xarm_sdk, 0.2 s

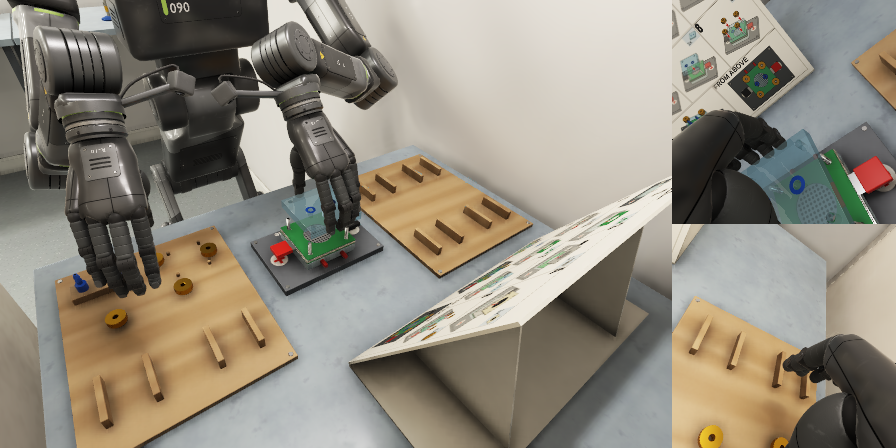R 476 -245 112, 0 0 -100, 98 -21 0, 96, tips 15 -13 123, 21 102 126, 4 106 126, -13 107 122, -28 105 102. L 488 -4 89, -2 1 -100, -100 -1 2, 87, tips 15 4 125, 21 -97 125, 4 -98 126, -13 -99 121, -27 -95 107. Base. Camera 889 -249 446, -63 45 -64, 56 83 3
right.set_servo_cartesian([476.1, -245.2, 111.7, -179.9, -0.2, 77.8])
right.set_gripper_position(850)
right.move_thumb(15.5, -12.6, 122.9)
right.move_index(20.7, 101.6, 125.5)
right.move_middle(4.2, 106.2, 125.5)
right.move_ring(-12.8, 106.6, 121.7)
right.move_little(-28.4, 104.5, 102.1)
left.set_servo_cartesian([488.4, -4.1, 88.7, 178.7, 0.8, -89.2])
left.set_gripper_position(771)
left.move_thumb(14.7, 4.2, 124.7)
left.move_index(21.3, -97.4, 125.4)
left.move_middle(4.1, -98.3, 125.7)
left.move_ring(-12.8, -98.5, 121.5)
left.move_little(-27.4, -94.7, 107.1)
base.move(0.0, 0.0, 0.0)

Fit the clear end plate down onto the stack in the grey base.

right.set_servo_cartesian([475.9, -245.4, 111.7, -179.9, -0.1, 77.8])
right.move_thumb(15.5, -12.6, 123.0)
right.move_index(20.9, 105.7, 123.9)
right.move_middle(4.2, 106.4, 125.5)
right.move_ring(-12.8, 106.5, 121.5)
right.move_little(-28.3, 104.2, 102.4)
left.set_servo_cartesian([484.3, -12.1, 75.6, 178.7, 0.8, -89.6])
left.set_gripper_position(638)
left.move_thumb(14.8, -18.8, 126.5)
left.move_index(20.8, -84.5, 126.4)
left.move_middle(4.1, -92.6, 125.2)
left.move_ring(-12.7, -94.9, 122.1)
left.move_little(-27.5, -94.7, 107.3)
